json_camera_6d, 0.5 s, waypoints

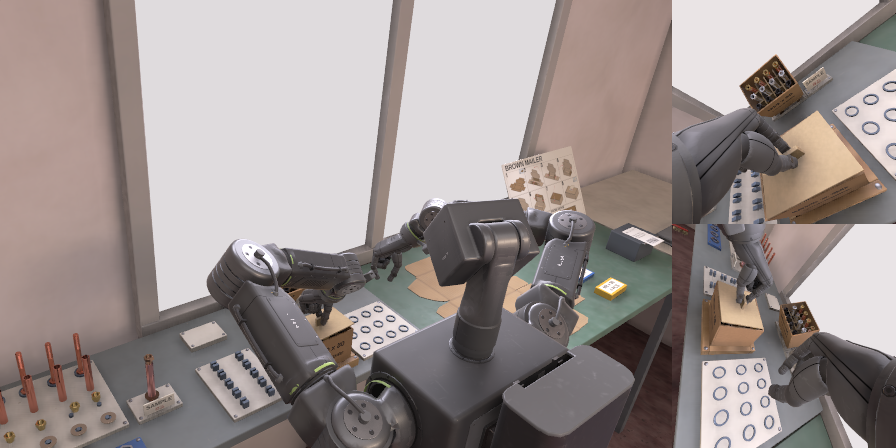R 117 128 1436, -8 88 47, -99 -13 7, 9, tips 13 24 105, 13 55 105, 5 37 62, -8 33 55, -18 32 50. L -37 218 1352, 0 88 48, 68 35 -64, 0, tips 13 -30 106, 14 -44 106, 6 -37 56, -8 -35 50, -18 -34 45. Base. Camera 952, 8 -88 -46
{"right": {"position": [0.117, 0.128, 1.436], "rotation": [-0.127, 0.455, -0.882, -0.988, -0.132, 0.075], "gripper": 0.009, "thumb": [0.013, 0.024, 0.105], "index": [0.013, 0.055, 0.105], "middle": [0.005, 0.037, 0.062], "ring": [-0.008, 0.033, 0.055], "little": [-0.018, 0.032, 0.050]}, "left": {"position": [-0.037, 0.218, 1.352], "rotation": [0.729, -0.330, 0.600, 0.684, 0.350, -0.640], "gripper": 0.000, "thumb": [0.013, -0.030, 0.106], "index": [0.014, -0.044, 0.106], "middle": [0.006, -0.037, 0.056], "ring": [-0.008, -0.035, 0.050], "little": [-0.018, -0.034, 0.045]}, "base": [0.000, 0.000, 0.000]}

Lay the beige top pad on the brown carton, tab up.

{"right": {"position": [0.117, 0.128, 1.436], "rotation": [-0.127, 0.455, -0.881, -0.989, -0.131, 0.075], "gripper": 0.008, "thumb": [0.013, 0.024, 0.104], "index": [0.012, 0.054, 0.105], "middle": [0.005, 0.037, 0.062], "ring": [-0.008, 0.033, 0.055], "little": [-0.018, 0.033, 0.049]}, "left": {"position": [-0.047, 0.222, 1.356], "rotation": [0.729, -0.317, 0.606, 0.684, 0.363, -0.633], "gripper": 0.000, "thumb": [0.014, -0.040, 0.103], "index": [0.015, -0.039, 0.104], "middle": [0.006, -0.038, 0.056], "ring": [-0.008, -0.035, 0.049], "little": [-0.018, -0.034, 0.045]}, "base": [0.000, 0.000, 0.000]}
